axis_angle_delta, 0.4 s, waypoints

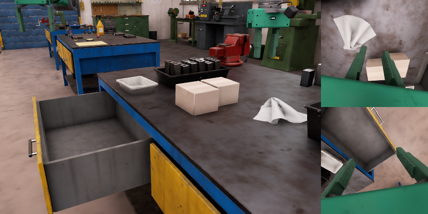R 326 -237 536, 0 0 -100, 0 -100 0, 104. L 593 554 459, 7 0 -100, 12 -99 1, 38. Base. Camera 1379 225 603, -93 1 -36, 2 100 -1

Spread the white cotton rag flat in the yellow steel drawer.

right position: 0.0 0.0 0.0; rotation: -0.44 0.90 0.01 0.1
left position: 0.1 0.0 0.0; rotation: 0.81 -0.59 -0.03 0.3; gripper: 3.5
base: 0.0 0.0 0.0
